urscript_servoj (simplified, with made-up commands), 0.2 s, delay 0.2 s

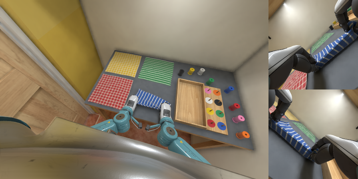R joints 5 20 -57 100 -48 -58 79, 392 -81 808, 41 0 -91, 91 0 41, 0, tips 13 47 121, 22 55 125, 4 57 124. L joints -2 17 -47 101 -50 -51 73, 393 94 809, 41 0 -91, -91 0 -41, 0, tips 15 -39 126, 22 -50 126, 4 -51 126. Torso joints 396. Base. Camera 107 19 1438, 51 15 -85, 27 -96 0
right: servoj([0.0838, 0.3509, -0.9946, 1.7391, -0.8413, -1.0159, 1.3855])
right: rq_move(255)
right: set_thumb([0.013, 0.047, 0.121])
right: set_index([0.022, 0.055, 0.125])
right: set_middle([0.004, 0.057, 0.124])
left: servoj([-0.0370, 0.3051, -0.8217, 1.7614, -0.8721, -0.8880, 1.2719])
left: rq_move(255)
left: set_thumb([0.015, -0.039, 0.126])
left: set_index([0.022, -0.050, 0.126])
left: set_middle([0.004, -0.051, 0.126])
set_torso([0.396])
set_base([0.000, 0.000, 0.0000])

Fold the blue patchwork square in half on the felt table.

right: servoj([0.0767, 0.3538, -0.9949, 1.7544, -0.8335, -1.0263, 1.3725])
right: rq_move(206)
right: set_thumb([0.016, 0.028, 0.125])
right: set_index([0.021, 0.064, 0.126])
right: set_middle([0.005, 0.063, 0.126])
left: servoj([-0.0459, 0.3092, -0.8220, 1.7758, -0.8631, -0.8948, 1.2638])
left: rq_move(242)
left: set_thumb([0.016, -0.036, 0.124])
left: set_index([0.020, -0.059, 0.125])
left: set_middle([0.004, -0.059, 0.125])
set_base([0.000, 0.000, -0.0001])
